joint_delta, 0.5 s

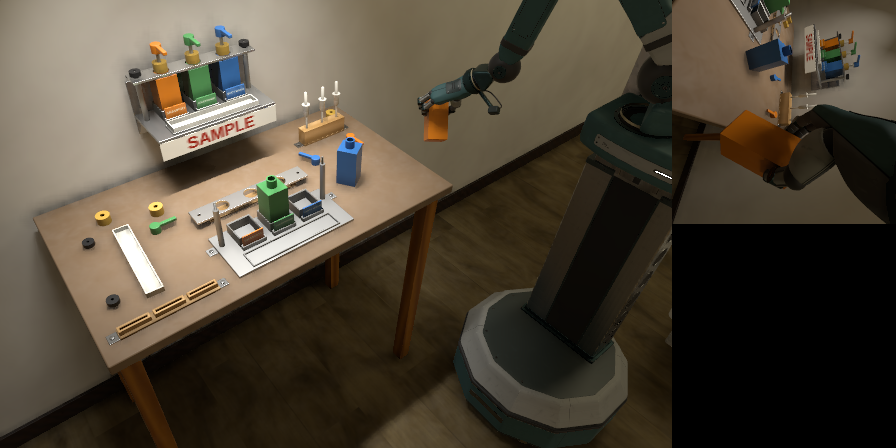R joints 70 32 134 -35 -44, 214 -465 984, -29 -45 -85, 81 -59 4, 48, tips 15 16 124, 21 78 125, 4 79 125. Torso joints 750. Base. Camera 1219 369 1720, -46 -58 -67, -79 61 2

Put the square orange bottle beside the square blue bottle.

R418571482347365485t504540487i499472493m500485497 B500500500
